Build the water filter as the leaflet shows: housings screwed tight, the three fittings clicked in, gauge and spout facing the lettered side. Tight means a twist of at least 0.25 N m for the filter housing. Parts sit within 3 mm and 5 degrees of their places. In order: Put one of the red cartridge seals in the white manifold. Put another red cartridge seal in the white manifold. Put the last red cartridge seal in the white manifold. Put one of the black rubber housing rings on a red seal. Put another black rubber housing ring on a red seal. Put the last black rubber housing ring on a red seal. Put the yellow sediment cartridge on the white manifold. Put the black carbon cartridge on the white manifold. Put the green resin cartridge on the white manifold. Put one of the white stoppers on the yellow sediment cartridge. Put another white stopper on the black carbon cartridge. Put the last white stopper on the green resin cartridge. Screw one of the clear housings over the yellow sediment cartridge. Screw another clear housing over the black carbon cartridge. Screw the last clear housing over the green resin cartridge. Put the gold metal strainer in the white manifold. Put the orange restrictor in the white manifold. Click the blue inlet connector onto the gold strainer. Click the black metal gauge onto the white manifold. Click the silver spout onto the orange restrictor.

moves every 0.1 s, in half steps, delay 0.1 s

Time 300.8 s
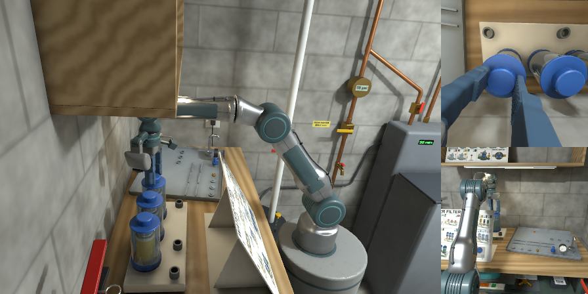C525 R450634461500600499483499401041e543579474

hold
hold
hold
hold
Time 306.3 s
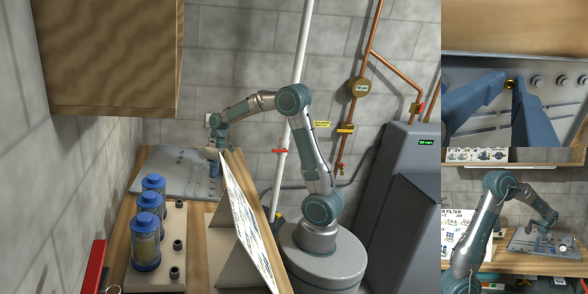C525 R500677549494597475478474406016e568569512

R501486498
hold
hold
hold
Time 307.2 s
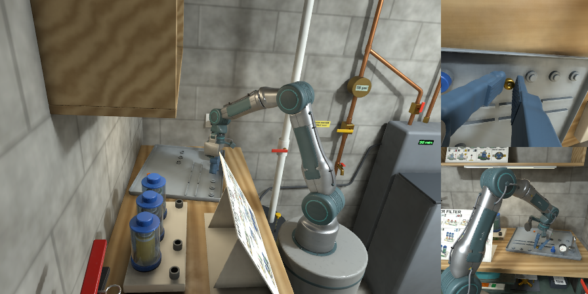C525 R500670549494597475478474406016e569564512

R501446498e498458500
R501448498e498460500
R501458498e497462503
R501462498e495462503
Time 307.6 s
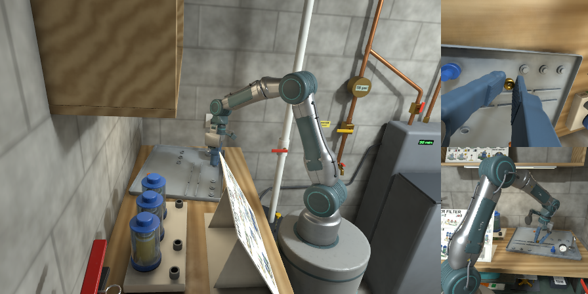C525 R500659549494597475478474406016e570555511

R501458498e495462503
R501456498e497462503
R501456498e497462503
R502458500e495462503
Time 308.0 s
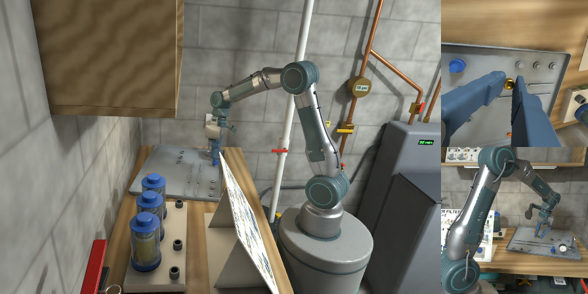C525 R500651549494597475478474406016e570546511

R502458500e495462505
R501458498e495462503
R501456498e497462503
R501458498e495462503
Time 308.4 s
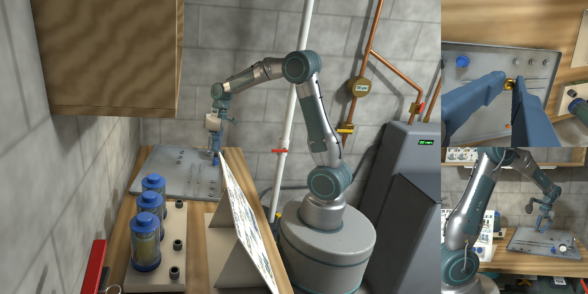C525 R500642549494597475478474406016e570537511

R501460498e495462505
R501468498e491464506
R501480498e493476506
hold
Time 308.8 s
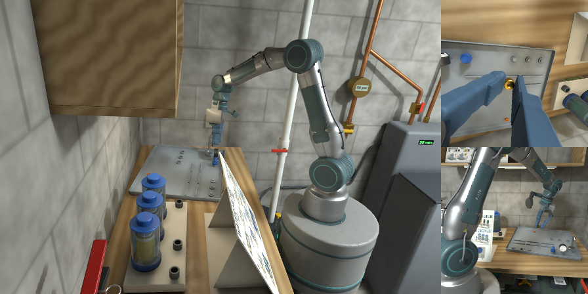C525 R500635549494597475478474406016e569529512

R501496498
hold
hold
hold
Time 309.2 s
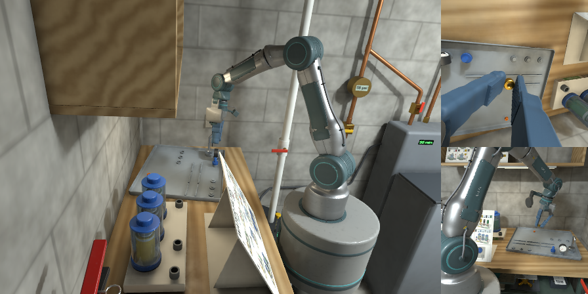C525 R500634549494597475478474406016e569529512

R500482484
R496468464500502500500
R492464428500504500500
R486472398500506500500
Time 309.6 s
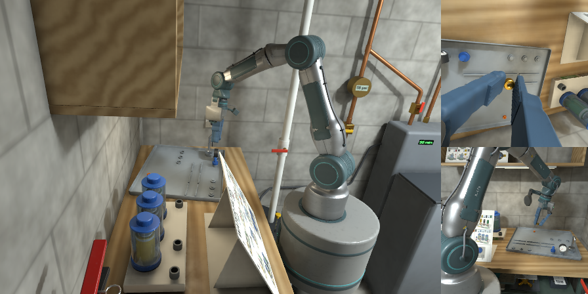C525 R499630544494597475477474406016e572527507

R483480381502508500500
R482488376500510500500
R481494374500510500500
R481496376500508500500
